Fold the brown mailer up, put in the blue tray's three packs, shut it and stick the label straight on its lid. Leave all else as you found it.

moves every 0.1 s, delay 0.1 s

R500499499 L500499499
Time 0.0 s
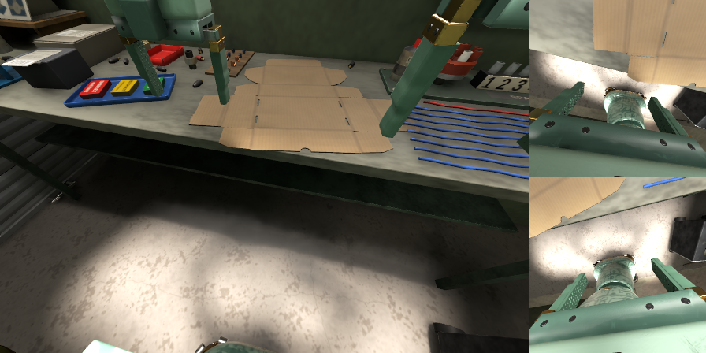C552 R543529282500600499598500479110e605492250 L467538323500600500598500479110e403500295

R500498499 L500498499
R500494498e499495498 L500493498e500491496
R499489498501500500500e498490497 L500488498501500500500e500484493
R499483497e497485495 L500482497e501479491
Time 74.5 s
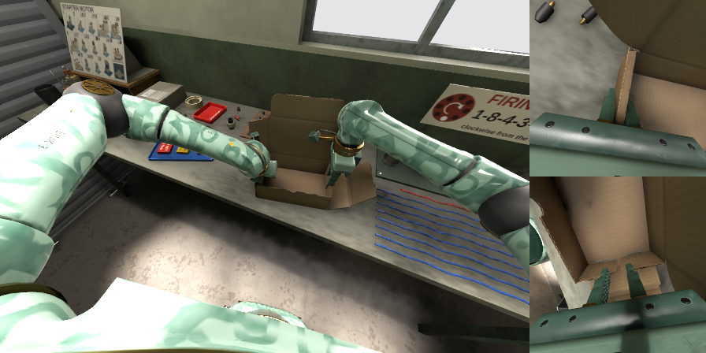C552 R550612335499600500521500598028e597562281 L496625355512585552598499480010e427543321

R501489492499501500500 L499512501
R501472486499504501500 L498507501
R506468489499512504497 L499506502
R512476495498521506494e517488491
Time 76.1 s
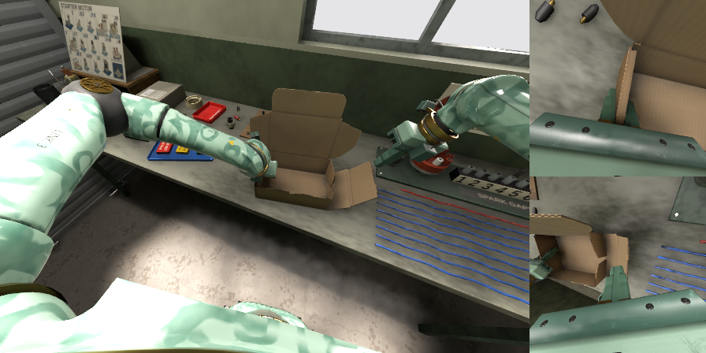C552 R580593333466592521592537489000e624551256 L496625354511586551598500480009e427542321

R516505501499513504500
R506503501
hold
hold
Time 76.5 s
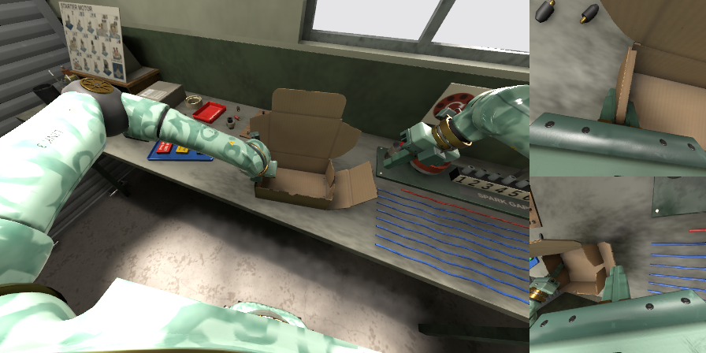C552 R583594334465591523590539481000e625552253 L496625354511586551598500480009e427542321

hold
hold
R499500500
R499499500
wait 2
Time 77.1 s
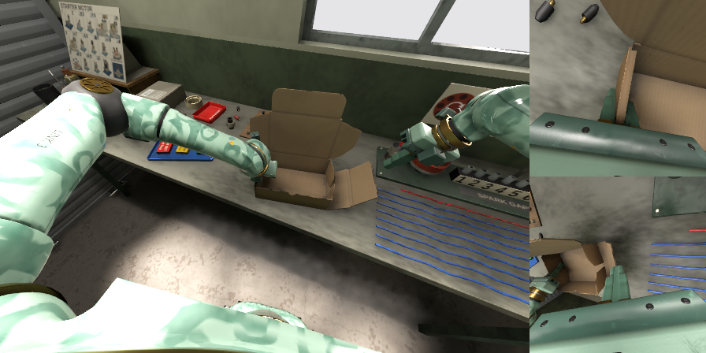C552 R583593333465591523590539482000e625552253 L496625354511586551598500480009e427542321

hold
R494494501500493498510 L498501501501500500510
R488489500501485495515 L498497501501500500503
R482492500502478492500 L498497501
R480499499502474491524
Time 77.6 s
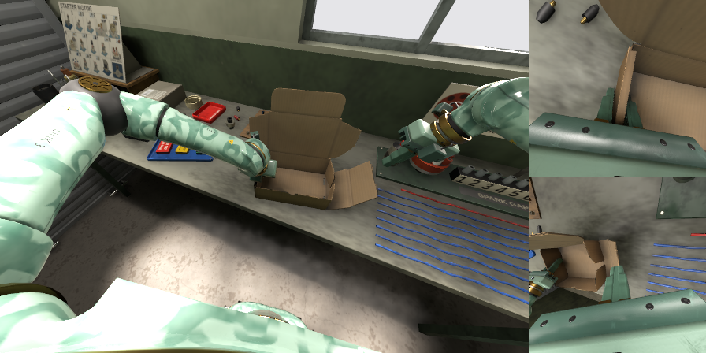C552 R580591333467592519594535495000e623550257 L495624353510586551598500480012e427541320

R480502499502473491500
R480503500502473492532
R480503500502472491500
R480503500501472491509
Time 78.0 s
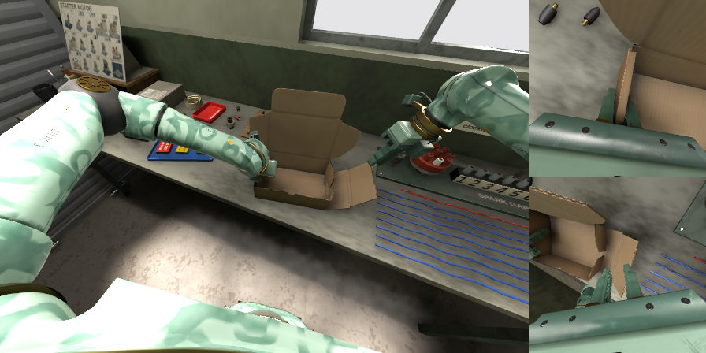C552 R571592333473596510591522534032e617550265 L495624354510585551598500480012e427542320

R480502500502473491500
R481502500502473491509
R481502500502473491500
R481502501502473491509
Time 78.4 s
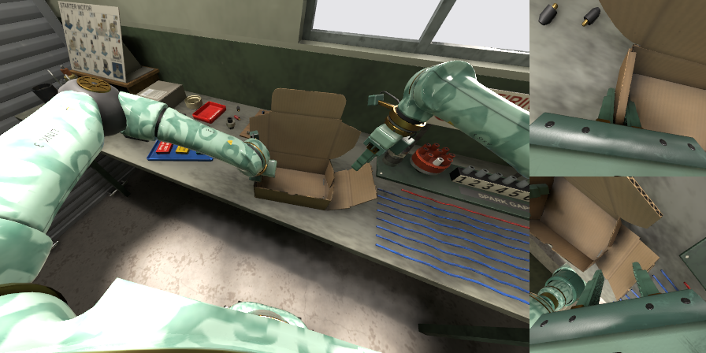C552 R563593333483599503572510569050e610550273 L495624354510585551598500480012e427542320

R481503501502474491500
R481503501502474491507
R482505501502474492500
R484510501501477493500e483511510
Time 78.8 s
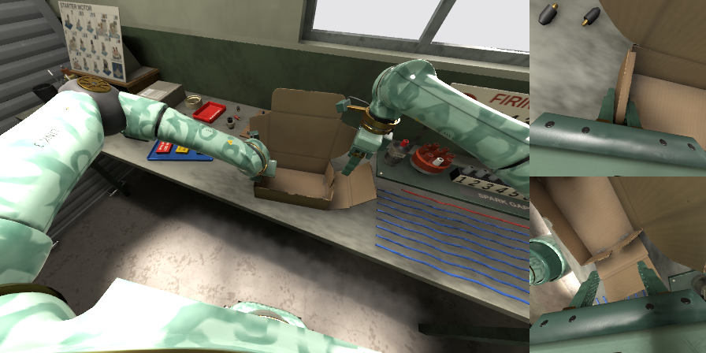C552 R555594334495600502540500592066e603550279 L495624354510585551598500480012e427542320

R490526500501485495500
R495539500501493498500
R499534499
R500520499
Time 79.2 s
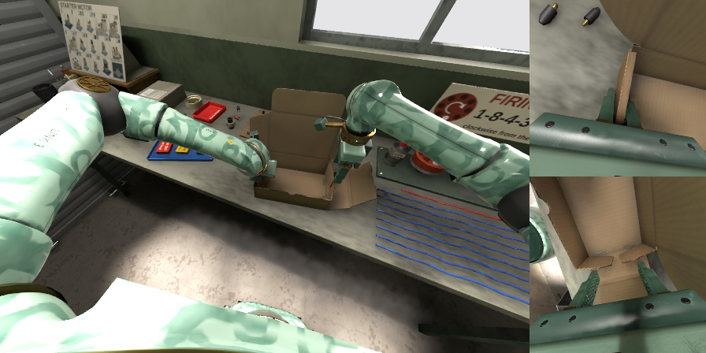C552 R551606334500600503521497598066e599560279 L495624354511585551598500480012e427542320

R500511499
R499507499
R499505499
hold
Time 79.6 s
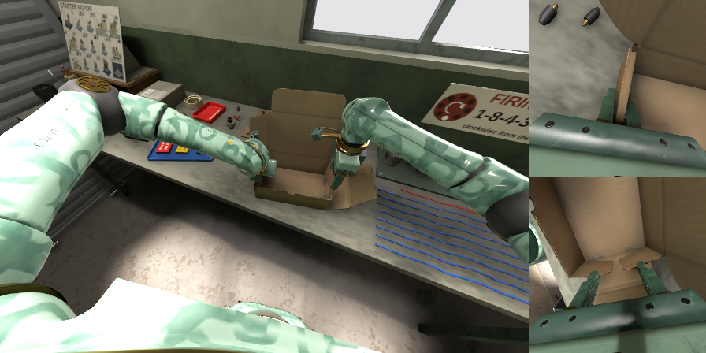C552 R552610335500600503521497598066e599561279 L495624354511585551598500480012e427542320

hold
hold
R499504498500500500503
R499504498500500500503
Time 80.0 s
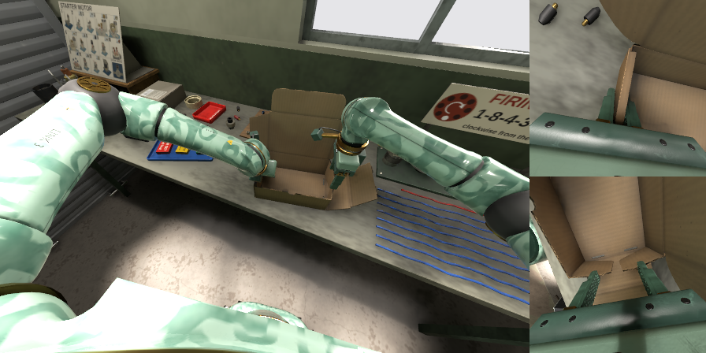C552 R551610335500600503521497598068e598561279 L495624354511585551598500480012e427542320

R500504499 L500498499
hold
hold
hold
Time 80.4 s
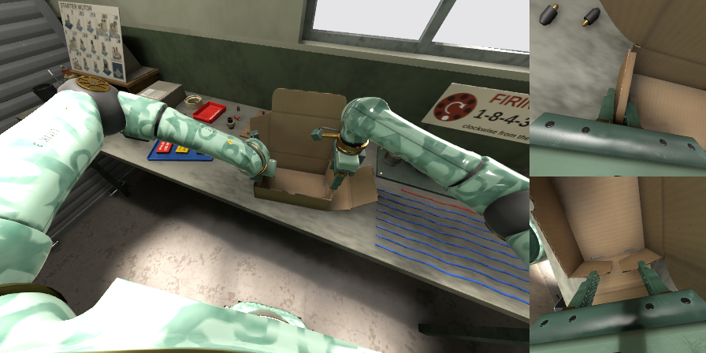C552 R551610335500600502521498598068e598561279 L495623354511585551598500480012e427541320

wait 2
R499505499
R498506500500500500495
R497507500499500500500
R497507499499500500495 L499500500500500499500
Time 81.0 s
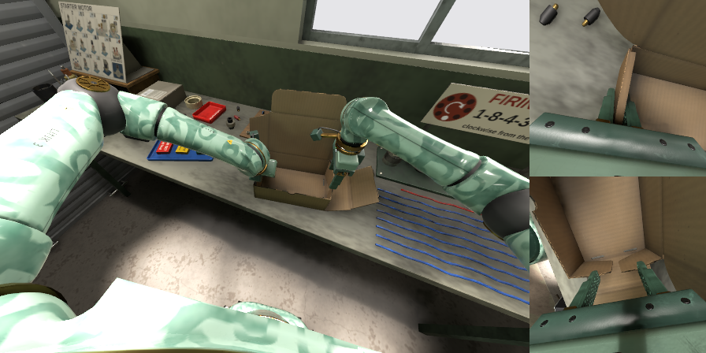C552 R551610335500600502520498598063e597562280 L495623354511585552598500480012e427541320

R498507499 L499500502500501497500
R498506499500500500496 L500498504499503496488
L500498504499502496500
R500506499499500500500
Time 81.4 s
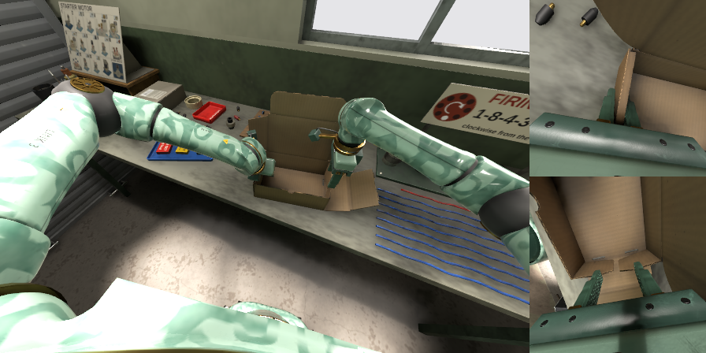C552 R550610335500600502520498598055e597562280 L495623355514585551597497478010e424542320

L500498500499501496500
hold
hold
L500502501499501497506
L500506501500501498500e497502499
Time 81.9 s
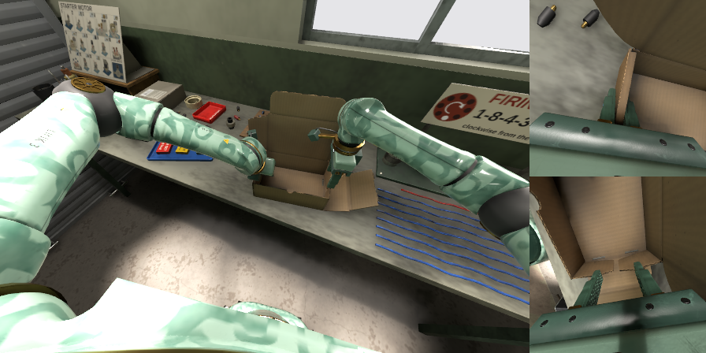C552 R550610335500600502520499598055e597562280 L495623355513585551598498478009e425542320

L499509501e500503500
L499512501500501499500e499506500
L499514501499501500500
L499514500
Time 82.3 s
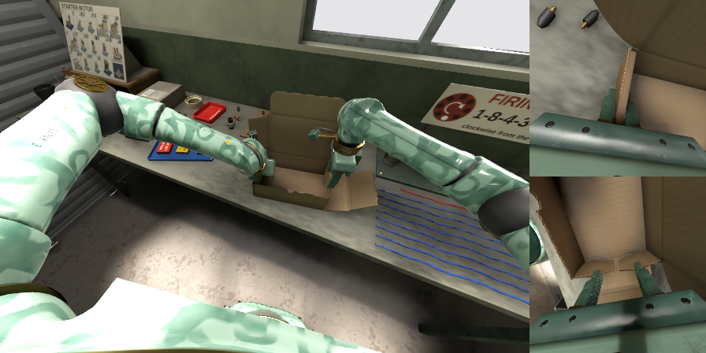C552 R550610335500600502521498598055e597562281 L495624355513585552597500477010e426542321

L500515501500500500500
L500516501
L500516501
hold
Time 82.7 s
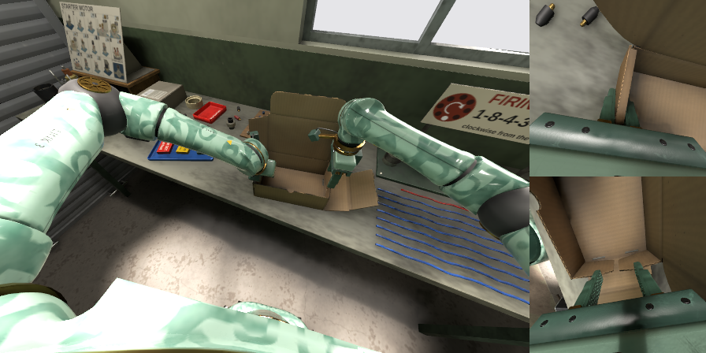C552 R550611335500600502521499598055e597562281 L495625355512585551597500477009e427542321

L500510501
L500504502
L500503502
hold
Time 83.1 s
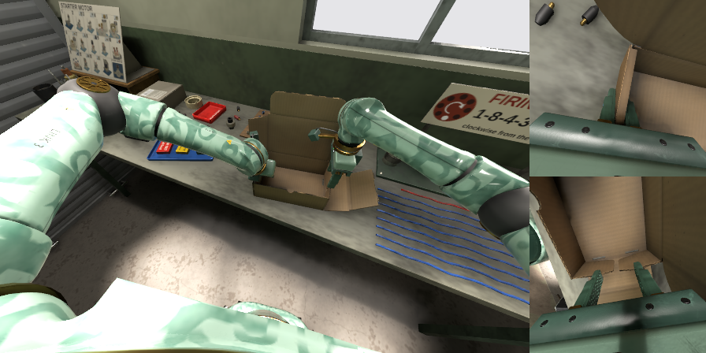C552 R550610335500600501520499598055e597562280 L495625355512586550597500477009e426542320

hold
R500487493500501500500
R500470486500503500496
R504467487499509503500
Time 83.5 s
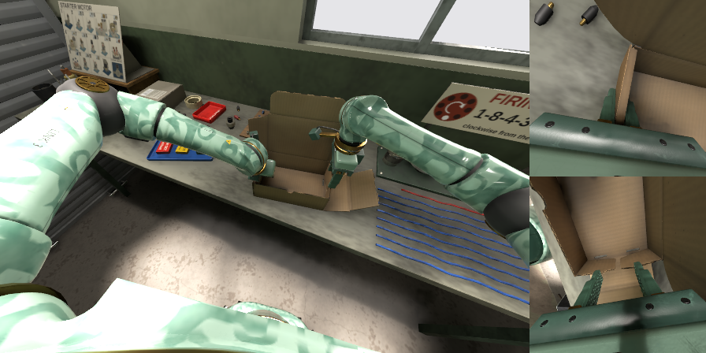C552 R550604332500600502522498597051e599558280 L495625354512586550597500477009e426541320

R510478492498517505494
R516488497498524507500
R519493500498527509494
R520495500498529509500
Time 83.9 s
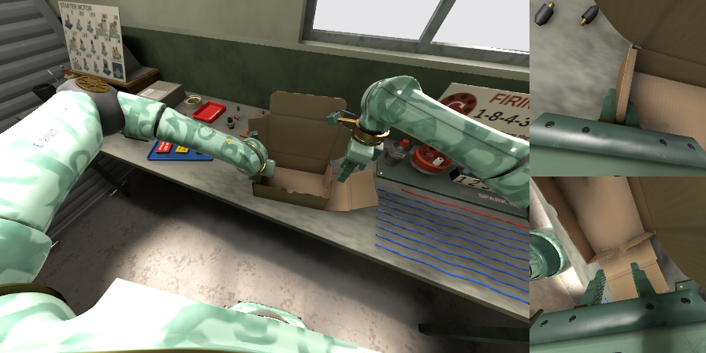C552 R556598330490600501551504586039e607553275 L495625354512586550597500477009e426542320

R520496501498529509494
R520495501498529509500
R520496501498529509494
R520496502499529509500
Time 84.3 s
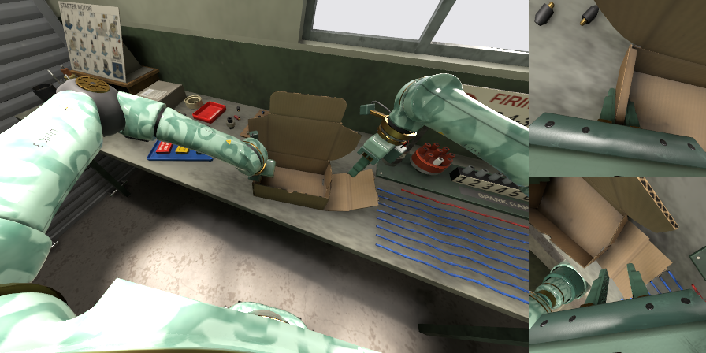C552 R564596330478597504582516555027e615552268 L495625354512586550597500477009e426542320

R520496502499529509494
R521496502498528509500
R521496502498528508493
R521495502498529508500
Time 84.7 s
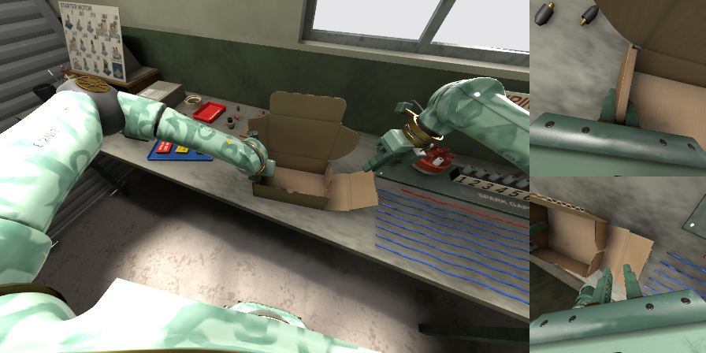C552 R573594331470594513595528516014e621552260 L495625354512586550597500477009e426542320

R521496502498528509487
R523502501499524508500
R523508500499519506500
R515507499499511503500
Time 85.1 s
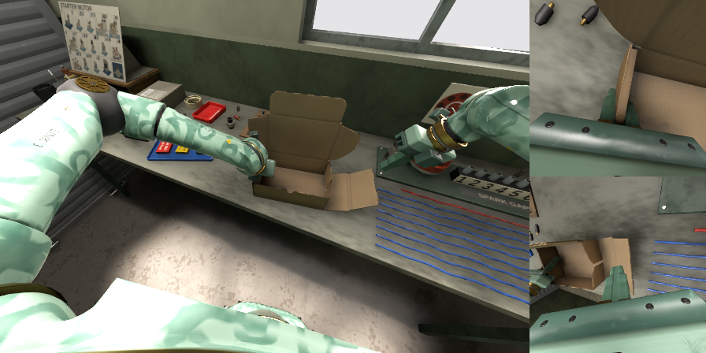C552 R583595331466591523590539480000e626552252 L495625355512586550597500477009e426542320

hold
hold
L500503501
R502503500
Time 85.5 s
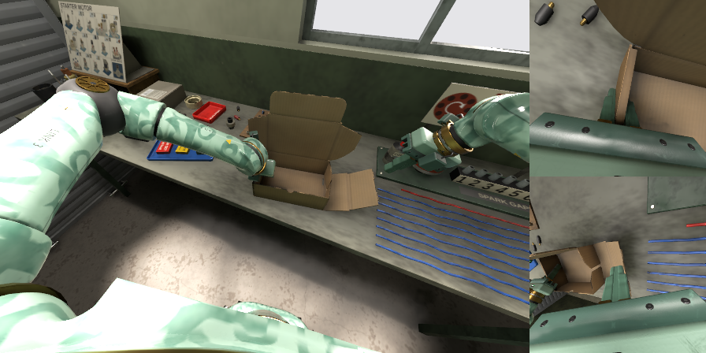C552 R584595331466591524589539478000e626552251 L495625354512586550597500477009e426542320

R513517497500501500500
R521533495
R508543501
R487541509
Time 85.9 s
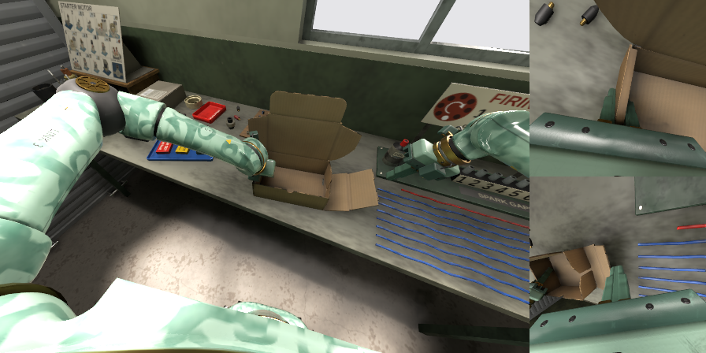C552 R589607331466591524589540477000e626557248 L495625355512586550597500477009e426542320

R467514513502501500500
R457483513503501500500
R460471510503501501500
R467476508502501502510
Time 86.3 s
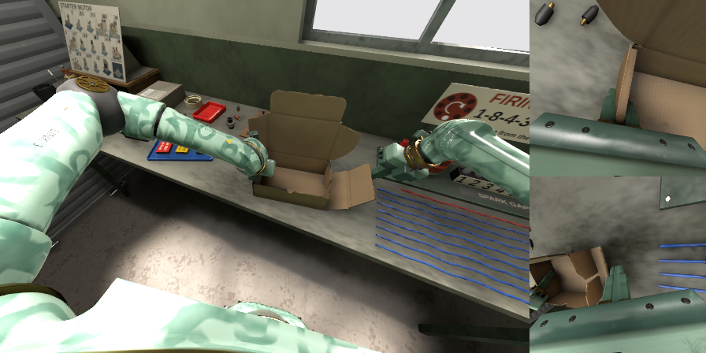C552 R574606336465590527588541477000e622558255 L495625355512586550597500477009e426542320

R471482508502501501507
R470487508503501500514
R471494507503501499500
R473498507503501498518
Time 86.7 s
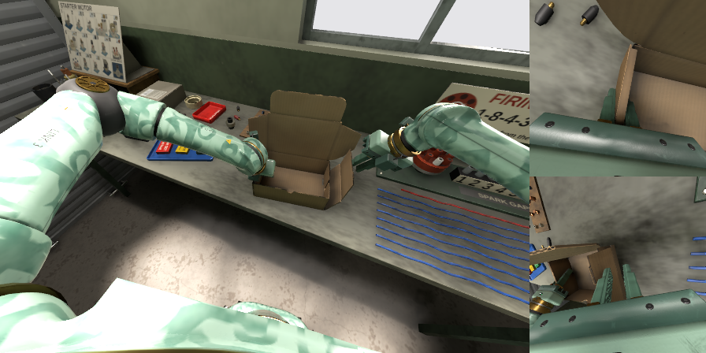C552 R561600339466589531588542477020e619557261 L495625355512586550597500477009e426542320

R477503506503502497500
R481505505504502496517
R483507504504502496500
R485509503504501497510
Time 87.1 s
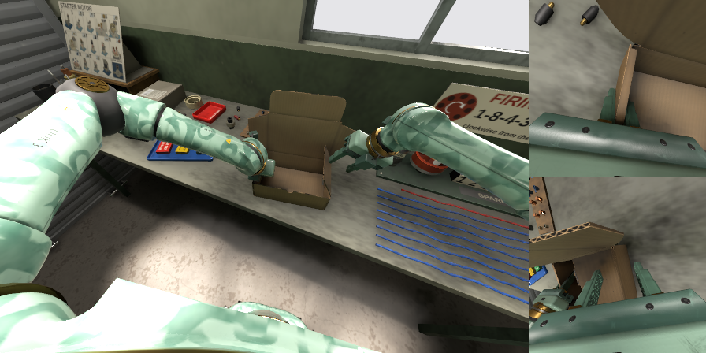C552 R553602341472589537589538477055e615559266 L495625355512586550597500477009e426542320

R488510502503501495500
R491511502502501493506e490508507
R495512501502501491500
R498513500502501490505
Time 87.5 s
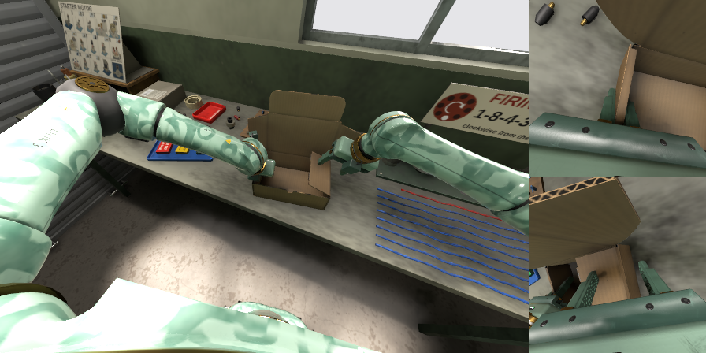C552 R549606342481589541592531477070e611562269 L495625355511586550597500477009e426542320

R495512501502501490500
R491511504502501490492
R492511503502501489500
R496512501502501489485
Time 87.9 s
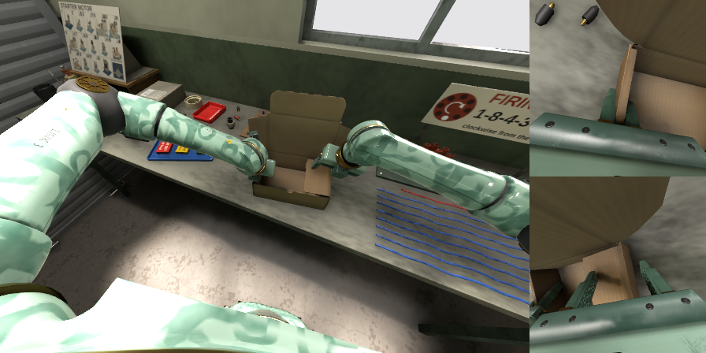C552 R547611343495590544595517476067e605563273 L495625355512586550597500477009e426542320

R499511500502500490500
R501511500502500490491
R502511500502500490500
R502511499502500491493
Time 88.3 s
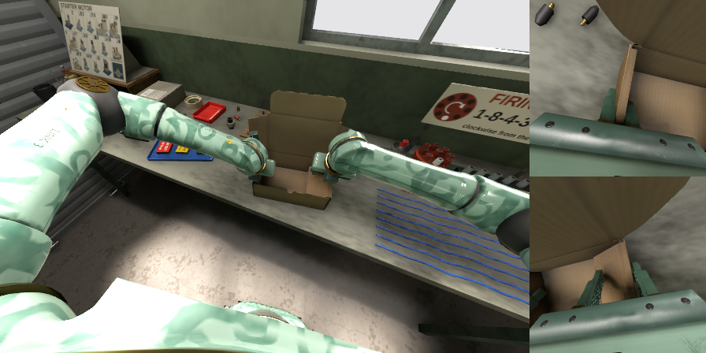C552 R546616343508588547597504476050e601565276 L495625355512586550597500477009e426542320

R502512499503500494500
R502512499504500498495 L500502501502500499517
R501512499502500499496 L500500503502501499500
R501511500 L500498506
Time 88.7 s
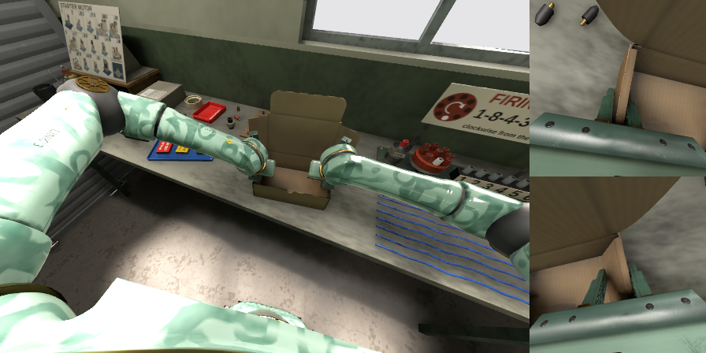C552 R547621343513585551597500476038e600568275 L495624355512586550597500477026e426541320

R503507500500500500500
R506502498500500501485
R507499498501500502500 L500500500501501500500
R507498499501500503490
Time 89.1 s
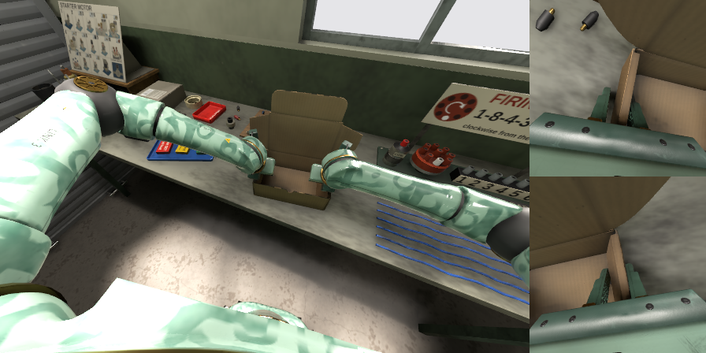C552 R549622342511585552597502476026e602569273 L495624356513585551597500476026e425541320

R504499499501500502490
R502500499500500501490
R500500500500500500490
R499500500500500499492
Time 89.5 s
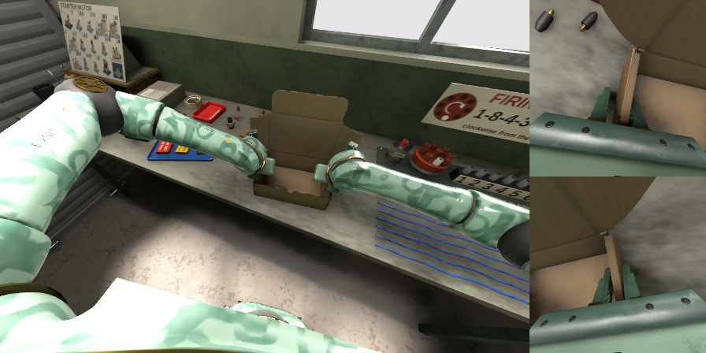C552 R550622342509585552597505475014e604569272 L495624356513585551597500476026e425541320

R499500500500500499493
hold
hold
R499499499500500501495
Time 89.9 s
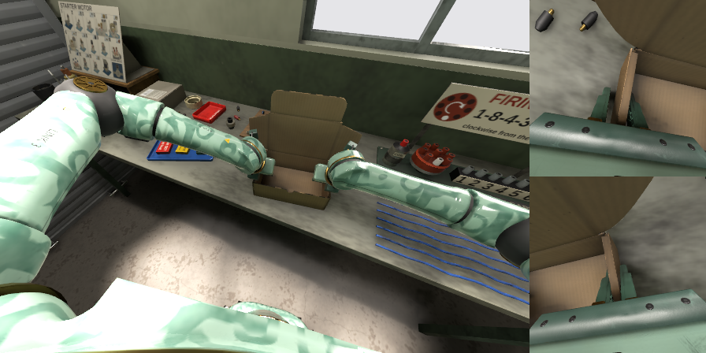C552 R550622342510585552597504475010e603568272 L495624356513585551597500476026e425542320

R499499499500500502495
R499499500501500503500
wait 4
R499498499
hold
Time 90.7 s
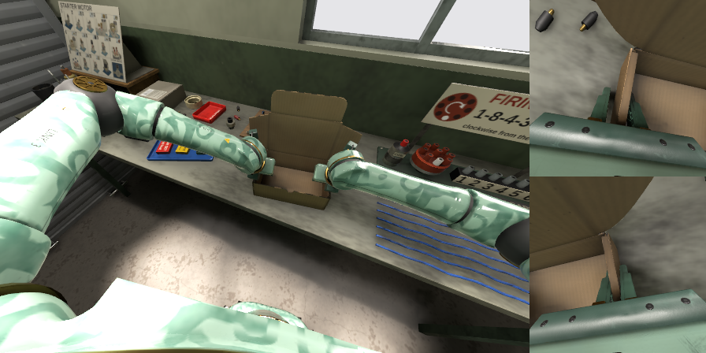C552 R550622342510585552597504475009e603569272 L495624356513585551597500476026e425541320

R499498498
R499498499500499503500
R499498499
hold
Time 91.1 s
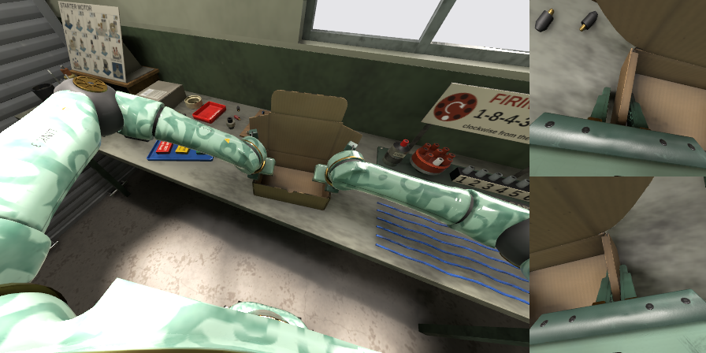C552 R550622342511585552597503475009e603568272 L495624356513585551597500476026e425541320

hold
R500503500500499503507 L501502500
R500508500500499501500 L501503500501499500500
R501511500 L501505500
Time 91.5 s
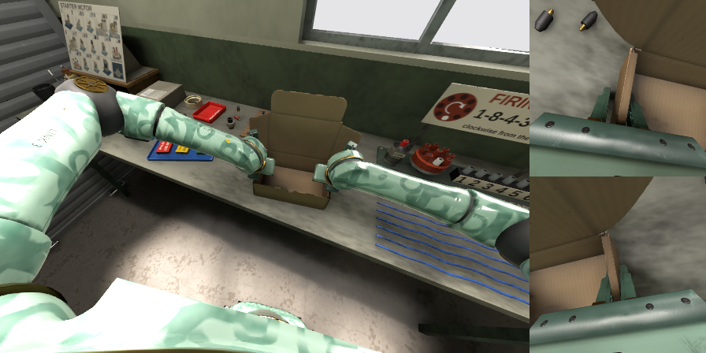C552 R551622342511585552597503475010e603569273 L495624356513585551597500476026e426542320

R501514499499499500500 L501508501
R500515499499499500500 L501510501500500500500
R500514500499500500500 L501511501
R500515500499500499500 L500513501
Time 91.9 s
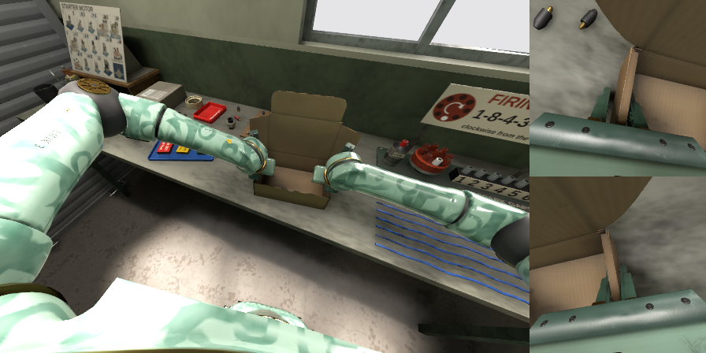C552 R551624343512585552597501476010e603570274 L495625357513585550597499476026e426543321

R500516500 L500514501
R501516500 L500514502
R501516501501500499500
hold
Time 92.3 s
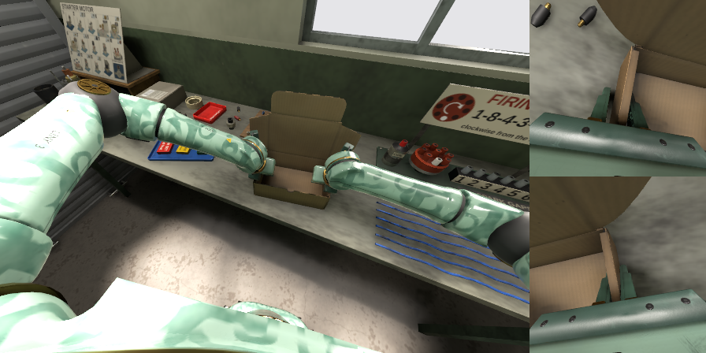C552 R551625343512586550597500476010e602570274 L495625357513586549597499476026e426543321

R501516501
hold
hold
hold
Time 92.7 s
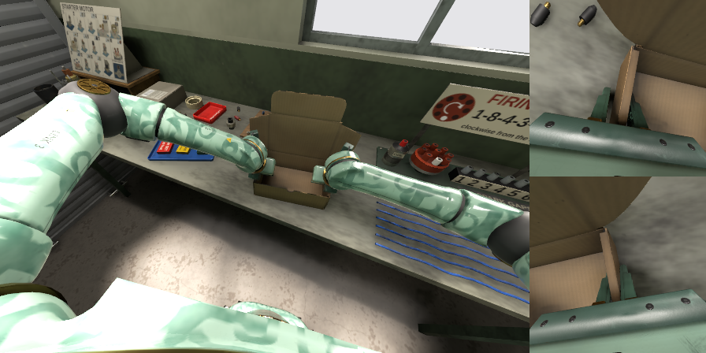C552 R551625343512586550597500476009e602570274 L495625357513586549597499476026e426543321

R501516501502500499517
hold
hold
hold
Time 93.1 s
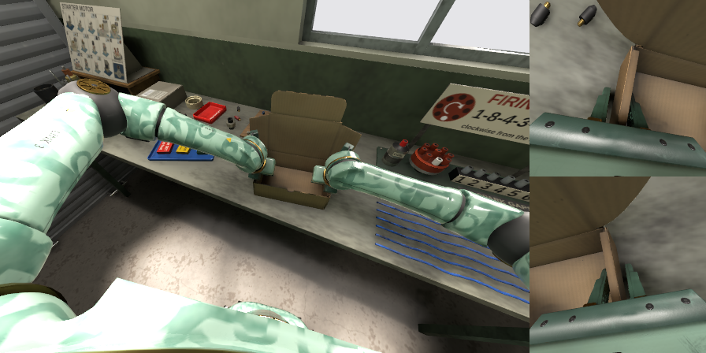C552 R550625343511586550597501476026e602570274 L495625357513586549597499476026e426543321

R501513501 L500511503
R502501502e501498500 L501501503
R502487502 L501487503
R502471502 L501472503
